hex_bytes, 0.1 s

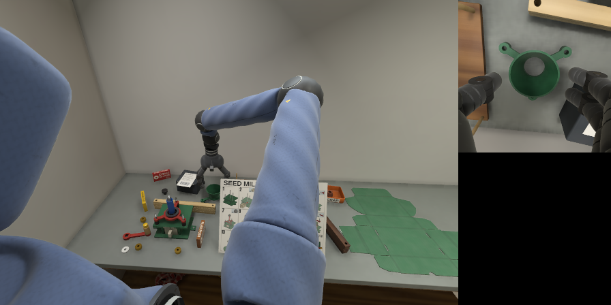R -83 696 863, 0 100 -1, -100 0 2, 88, tips 0 -56 177, 15 54 178, -15 55 178. Base. Camera 798, 0 51 86, 100 1 0

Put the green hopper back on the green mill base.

7FE7F98008008008006AF800800800800800800800800800800800800
